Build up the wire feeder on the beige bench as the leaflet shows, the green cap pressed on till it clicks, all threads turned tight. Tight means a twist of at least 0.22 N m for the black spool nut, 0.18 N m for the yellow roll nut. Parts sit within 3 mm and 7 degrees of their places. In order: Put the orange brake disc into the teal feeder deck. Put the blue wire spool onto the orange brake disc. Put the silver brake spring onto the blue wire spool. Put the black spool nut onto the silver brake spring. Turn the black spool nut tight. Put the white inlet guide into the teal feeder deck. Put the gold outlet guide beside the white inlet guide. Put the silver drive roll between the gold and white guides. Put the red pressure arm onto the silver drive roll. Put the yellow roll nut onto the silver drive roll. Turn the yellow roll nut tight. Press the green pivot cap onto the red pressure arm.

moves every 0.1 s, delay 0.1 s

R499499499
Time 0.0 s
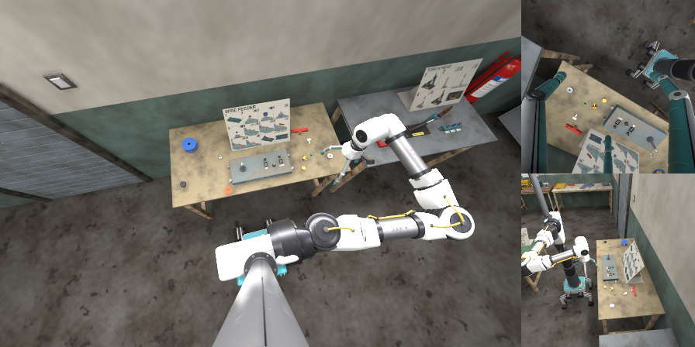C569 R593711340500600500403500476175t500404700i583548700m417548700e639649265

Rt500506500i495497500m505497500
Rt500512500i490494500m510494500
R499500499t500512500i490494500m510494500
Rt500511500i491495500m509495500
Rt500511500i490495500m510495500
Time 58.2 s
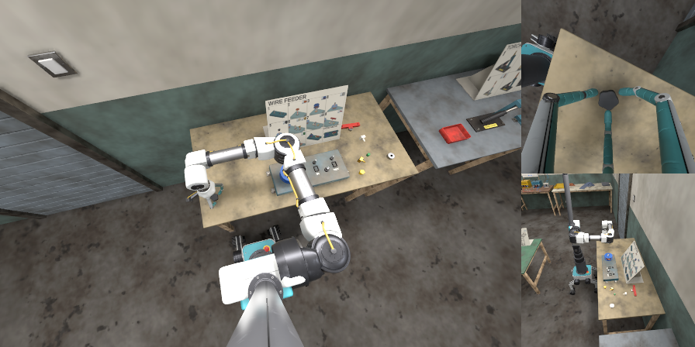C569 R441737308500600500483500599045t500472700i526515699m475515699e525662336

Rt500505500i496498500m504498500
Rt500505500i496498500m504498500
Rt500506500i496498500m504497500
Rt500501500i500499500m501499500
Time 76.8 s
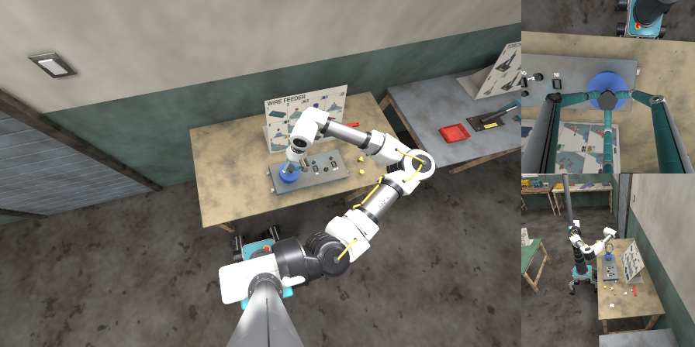C569 R536708336500600500403500524032t500477699i517511699m479512699e619640307

R496498498500505500500
R493499497500504500500e492444491
R495499498500505500500e488419484
R501498500501507500500i470481485m537475481e487409476
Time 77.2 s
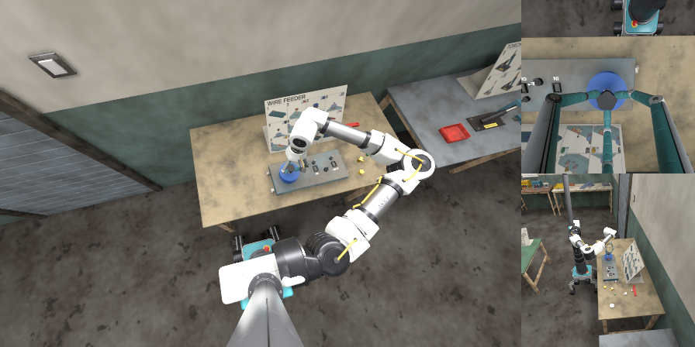C569 R534708335500600499404500529032t500474699i514510698m477508699e617633307

R505497501501508500500i475482487m540480481
Ri477481487m542482481
Rt499533489i475479486
Rt499531489i472477485m538476481
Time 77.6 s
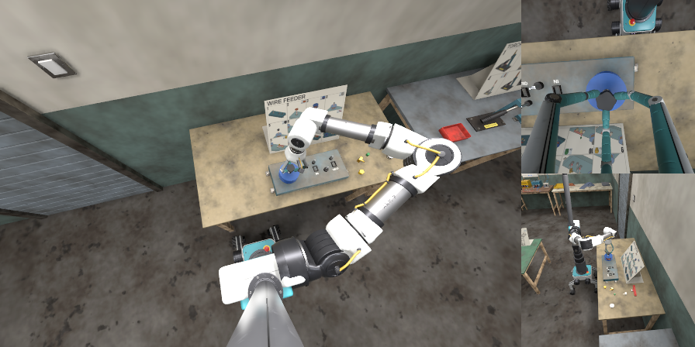C569 R535708335500600500406500535032t500476699i515511699m478510699e615615302

Rt499531489m538475480
Rt499526491i475481488m533478484
Rt500511497i489492496m514490495
R501498500500499500500t500499500i500501500m500500501
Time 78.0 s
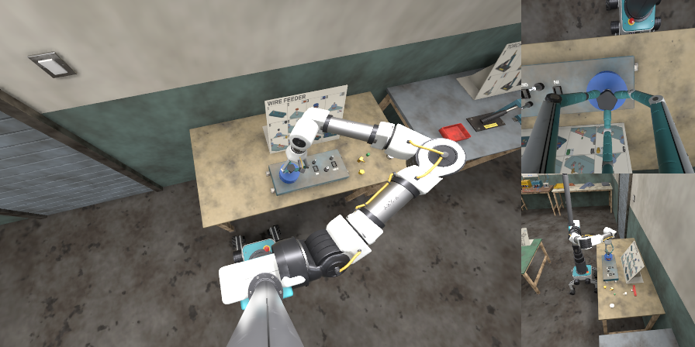C569 R536708335500600500407500536032t500476699i517511699m479511699e615615301

Rt500499500i501500500m499500500e504508500
R500498500500497500500t500498500i501500500m498500500e506512501
R500499499500480500500t500498500i501500499m498500499e508526505
R500499499501457500500t500496500i503501499m496502499e508531506
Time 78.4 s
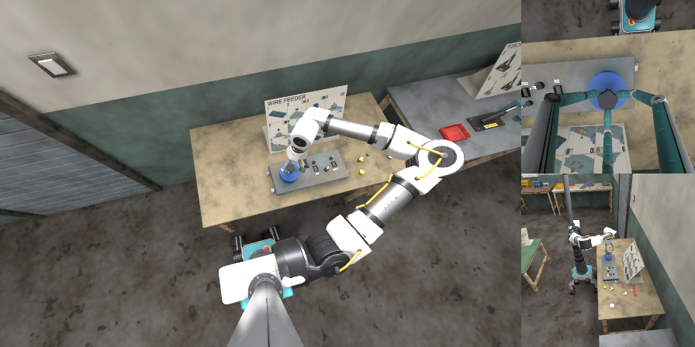C569 R536707336500600500404500530039t500473699i520513699m476512699e616618302

R500499499501439500500t500496500i506503500m497503500
R499499499501430500500
R499498498500428499500
R499498498500426499500i501500500e502507501
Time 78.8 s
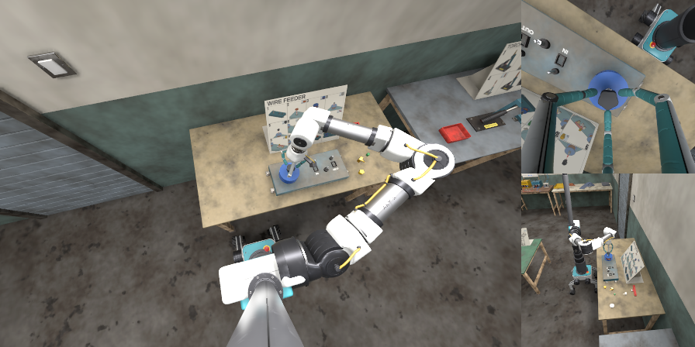C569 R536707336500600500410500456048t500469699i526516699m474515699e618626303

R499499499500426500500
R499499499500426500500
R499499499500426500500e503508500
R499499499500426500500
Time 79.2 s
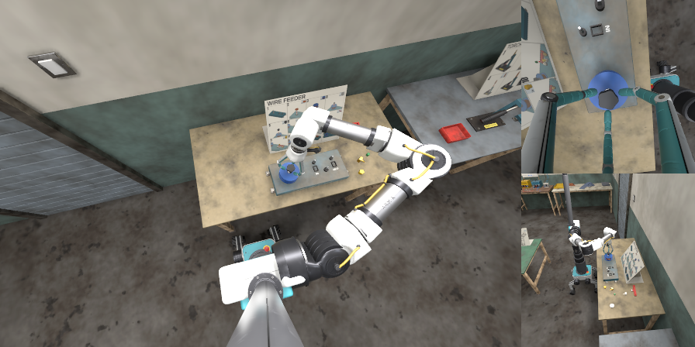C569 R536708336500600500475500403048t500469699i526515699m474515699e618628304

R499498499500426500500e503505499
R499499498500426500500
R499499499501426500500
R499499499501426500500e503505498
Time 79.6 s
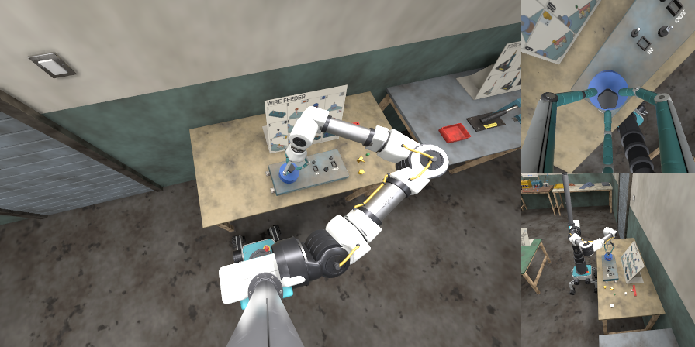C569 R536708336500600500558500419048t500469699i526515699m474515699e618629305

R499499499500426500500
R499498498500426500500
R499498498500426500500e503508499
R500499499500426500500
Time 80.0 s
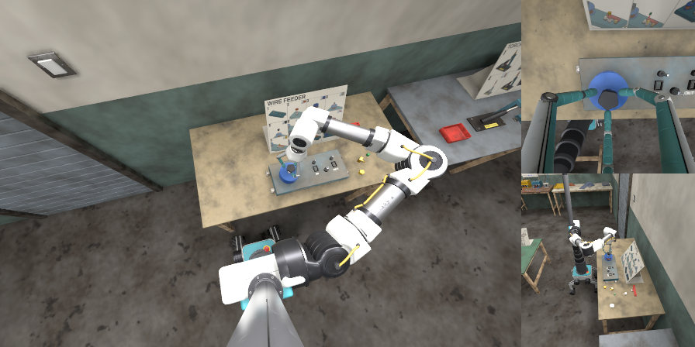C569 R536707335500600500600500492048t500469699i526515699m474515699e618631305

R499499499500426500500e503506499
R499499499500426500500
R499499499500426500500e503504498
R499499498500426500500
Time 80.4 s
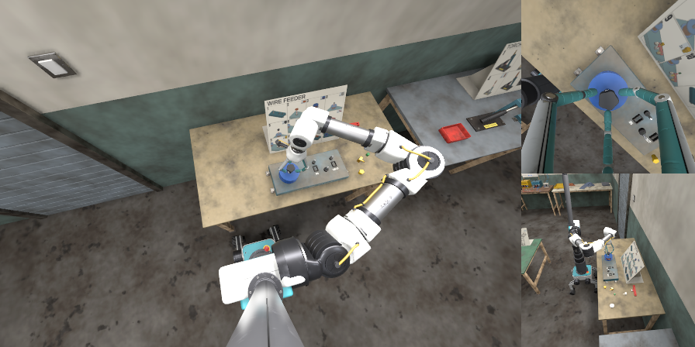C569 R536708336500600500571500571048t500469699i526515699m474515699e619632305

R499499499500426500500
R499498499500426500500e502505499
R500498499500426500500
R499499499500426500500
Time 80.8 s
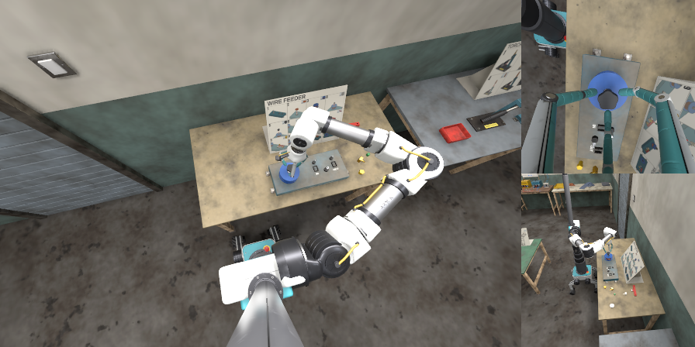C569 R536707336500600500492500600048t500469699i526515699m474515699e619634305

R499500498500427500500e501504499
R499499499500428500500
R499498499500446500500
R499498499500469500500
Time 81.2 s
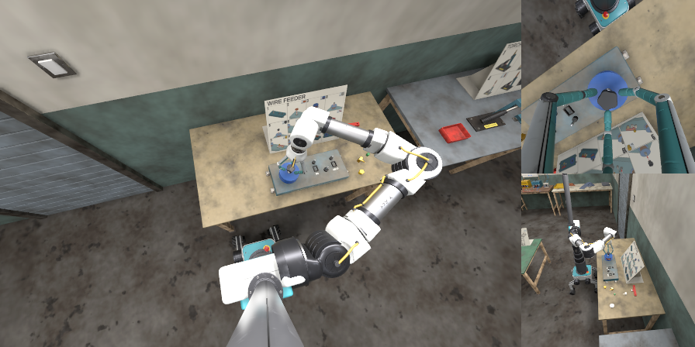C569 R536707336500600500422500563048t500469699i526515699m474515699e619635306

hold
hold
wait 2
Rt500504500i497498500m504498500
Ri496497500
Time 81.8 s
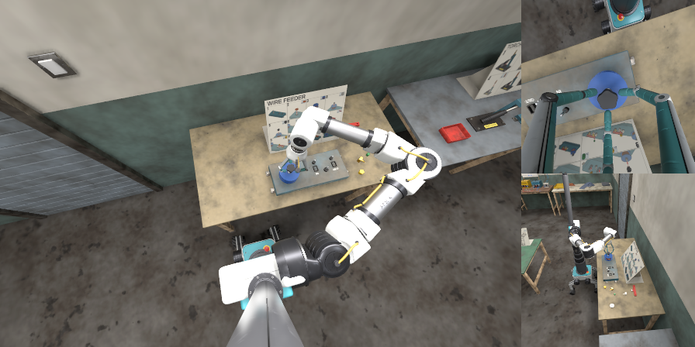C569 R536707336500600500416500554048t500469699i526515699m474515699e619635306

R499499498501501500500t500504500m504498500
R499499498501505500500t500504500i496498500m504498500
R499499498500523500500t500504500i496498500m504498500
R499499499500544500500t500504500i496498500m501500500e501499498
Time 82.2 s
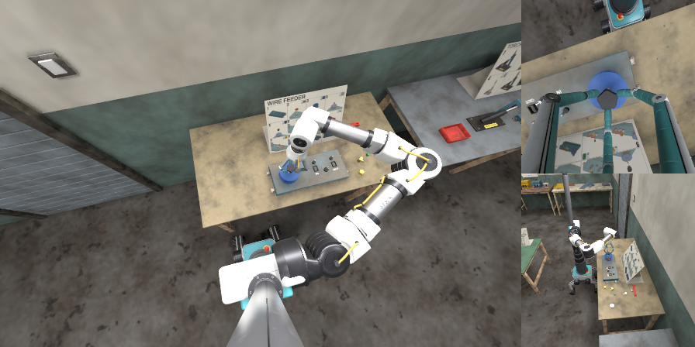C569 R536707336500600500418500557037t500475699i521512699m478513700e619635306

R499499499500561500500t500509498i487493496m513492496
R499499499500568500500t500520493i473485489m527483489e501496497
R499499499500570500500t500530488i462479482m537477482
R499498499500571500500
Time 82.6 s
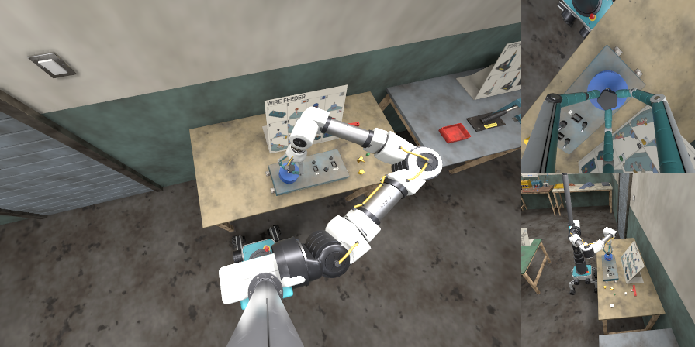C569 R536708336500600500473500596033t500477699i520512699m480512699e619633305

R499498498500571500500t500525491i468481485m532480485e502498497
R499498499500571500500t500518495i475484490m525484490
R499498499500571500500
R499498499500572500500t500518494e502498497
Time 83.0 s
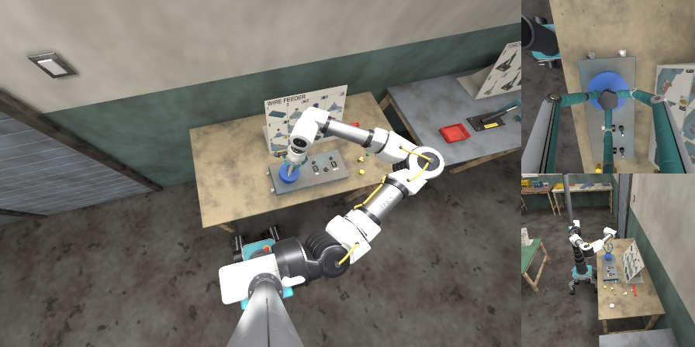C569 R536708336500600500553500585033t500477698i520512699m481512699e619633305

R499498498500572500500
R499498498500571500500e502495496
R499498498500571500500
R499498498500571500500
